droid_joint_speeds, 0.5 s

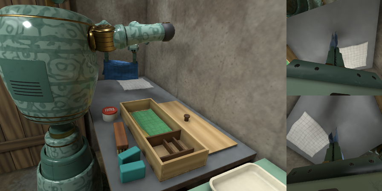R joints 111 64 -99 112 132 -109 -7, 441 -313 1035, 0 0 -100, -100 -2 0, 3. L joints 94 -10 -79 73 127 -125 37, 440 -117 1036, 0 0 -100, 100 3 0, 3. Torso joints 327. Base. Camera -678 -495 1263, 92 9 -39, 11 -99 3

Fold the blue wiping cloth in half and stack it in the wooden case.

[0.00, 0.01, 0.00, 0.01, 0.00, 0.00, 0.00, 0.95, 0.01, -0.01, 0.00, -0.01, 0.01, -0.01, 0.00, 0.95, 0.000, 0.000, 0.000, 0.000]
